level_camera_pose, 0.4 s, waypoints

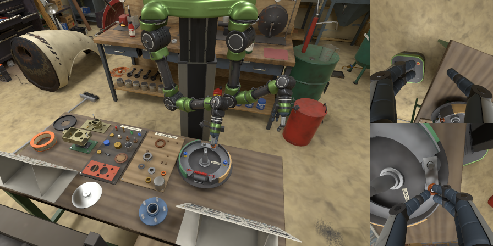R 146 893 798, 0 100 0, 29 0 96, 3, tips 0 -10 146, 12 10 147, -12 10 147. L 503 830 878, -1 100 -1, -4 -1 -100, 61, tips 0 40 145, 12 -39 147, -12 -39 147. Base. Camera 998, -1 68 73, 100 1 0
R537723449500600500529500596003t500500500i500500500m500500500 L626707469499600499496499400061t500500500i500500500m500500500 B500500500

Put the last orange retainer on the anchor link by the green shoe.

R517717450500600500541500591033t500484500i500515500m500515500 L626707469499600499496499400062m500499500
